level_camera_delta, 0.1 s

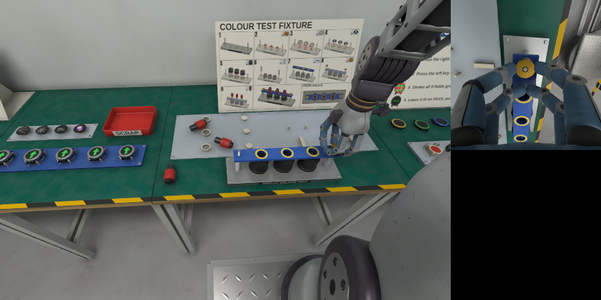R 301 438 368, 0 100 0, 15 0 -99, 22, tips 18 -20 146, 18 19 147, -18 7 142, -18 -7 143. Base. Head -4 51. Camera 546, 0 78 63, 100 0 0

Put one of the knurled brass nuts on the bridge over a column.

R500500504501526500486t500500500i500498500r500500500
